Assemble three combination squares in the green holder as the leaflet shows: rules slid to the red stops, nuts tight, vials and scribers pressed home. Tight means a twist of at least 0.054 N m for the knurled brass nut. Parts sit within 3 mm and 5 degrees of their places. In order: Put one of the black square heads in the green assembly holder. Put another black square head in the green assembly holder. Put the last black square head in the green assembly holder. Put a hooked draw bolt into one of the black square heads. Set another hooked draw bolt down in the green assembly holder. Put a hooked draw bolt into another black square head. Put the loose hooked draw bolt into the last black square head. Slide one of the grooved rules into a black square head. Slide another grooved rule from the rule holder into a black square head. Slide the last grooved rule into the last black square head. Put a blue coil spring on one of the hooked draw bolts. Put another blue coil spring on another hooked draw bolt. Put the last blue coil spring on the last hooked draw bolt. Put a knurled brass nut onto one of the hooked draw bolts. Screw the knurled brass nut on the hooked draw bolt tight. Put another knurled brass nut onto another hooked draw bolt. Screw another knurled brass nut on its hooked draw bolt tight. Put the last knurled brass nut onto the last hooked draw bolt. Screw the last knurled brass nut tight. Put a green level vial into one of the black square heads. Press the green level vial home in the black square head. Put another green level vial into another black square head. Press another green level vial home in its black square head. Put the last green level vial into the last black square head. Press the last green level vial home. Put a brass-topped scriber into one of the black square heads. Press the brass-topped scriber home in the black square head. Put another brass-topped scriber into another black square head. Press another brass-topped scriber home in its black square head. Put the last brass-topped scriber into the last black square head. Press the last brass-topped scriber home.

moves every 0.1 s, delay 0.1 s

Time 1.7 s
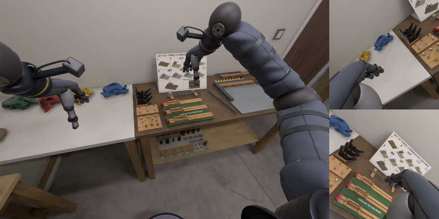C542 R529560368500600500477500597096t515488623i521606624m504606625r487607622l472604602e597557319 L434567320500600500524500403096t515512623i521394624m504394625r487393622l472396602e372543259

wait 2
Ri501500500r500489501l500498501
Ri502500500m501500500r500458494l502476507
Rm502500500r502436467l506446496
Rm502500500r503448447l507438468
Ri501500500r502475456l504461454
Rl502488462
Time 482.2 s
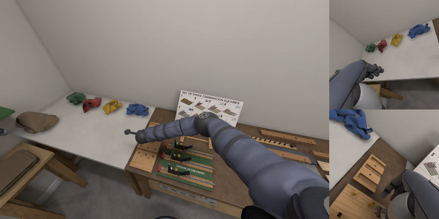C542 R479672365502600506527493596009t516530624i515564625m506544574r490540566l479539559e541588324 L392569287500600500524500403096t515512623i521394624m504394625r487393622l472396602e366556197

hold
hold
R500501500
R500501500
hold
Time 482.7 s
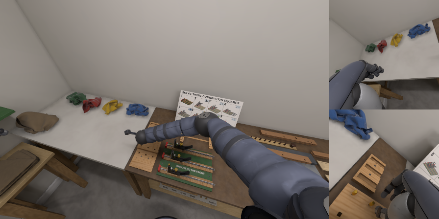C542 R479672365502600507527493596009t516530624i515564625m506544574r490540566l479539559e542588324 L392569287500600500523500403096t515512623i521394624m504394625r487393622l472396602e366556198

hold
R496506500
R492512501
R494513501
R498511500
R501507500
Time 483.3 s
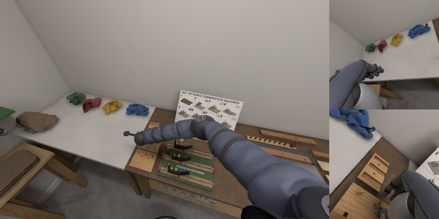C542 R477676366502600506527493596009t516530624i515564625m506544574r490540566l479539559e538591322 L392569287500600500524500403096t515512623i521394624m504394625r487393622l472396602e366556198

hold
R500500500
hold
Rt500504500i500497500
hold
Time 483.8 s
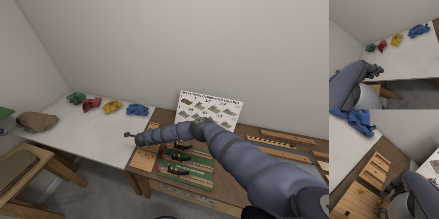C542 R477678366502600507527493596009t516530624i515564625m506544574r490540566l479539559e538592321 L392569287500600500524500403096t515512623i521394624m504394625r487393622l472396602e366556198

Rt499504500i500497500
Rt499504500i500496500
Rt499504500
Rt500504500i500496500
Rt500504500i500496500
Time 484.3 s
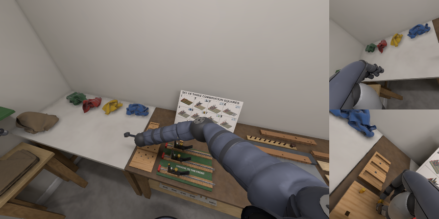C542 R477678366502600507527493596000t515536624i516559625m506544574r490540566l479539559e537592321 L392569287500600500524500403096t515512623i521394624m504394625r487393622l472396602e366556198

Rt500501500i500499500
Rt501505498i501495498m500500498r500500499l500500499
Rm501500497r500500497l500500497
R500498500t501507498i501494498
R500491500m500500497r500500497
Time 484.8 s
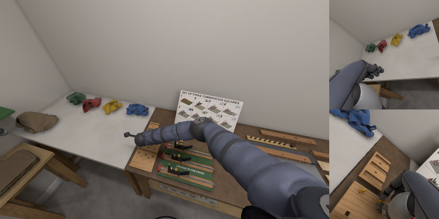C542 R477678366502600507527493596000t515537624i516557625m506544572r490540564l478539557e538592321 L392569287500600500524500403096t515512623i521394624m504394625r487393622l472396602e366556198

R502481499m500500497r500500497l501501498
R509472494m500500497l501501498e516480512
R517466487m500500497r500501498
R525465482
R529467478499500500500
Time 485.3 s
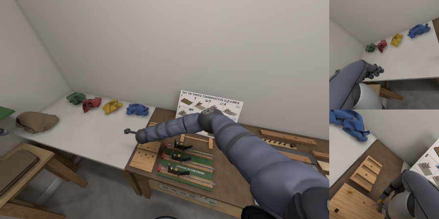C542 R482665362502600507527493596000t515538624i516557625m507544568r490541560l479540555e545584326 L392569287500600500523500403096t515512623i521394624m504394625r487393622l472396602e366556198

R532469476m500500499r500501499l500500499
R533470475499500499500e535481504
R533472474e533481502
R534475473e533482500
R536481472
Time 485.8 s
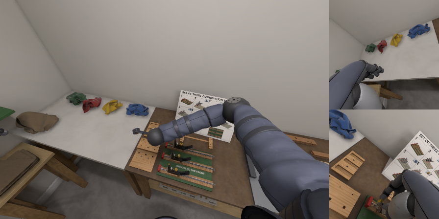C542 R499648349502600507527493596000t515538624i516557625m506544567r490542559l479540554e564574328 L392569287500600500523500403096t515512623i521394624m504394625r487393622l472396602e366556198

R536488473499500499500
R528506479
R517522487
R508519493
R502507499499501499500
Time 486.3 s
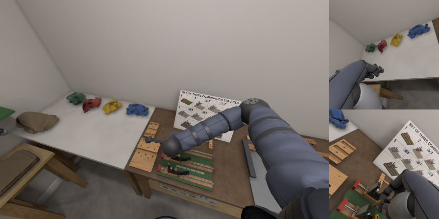C542 R513650338503600506527494596000t515538624i516557625m506544567r490542559l479540554e578573326 L392568287500600500524500403096t515512623i521394624m504394625r487393622l472396602e366556198

hold
R500500500500500500500
hold
hold
hold
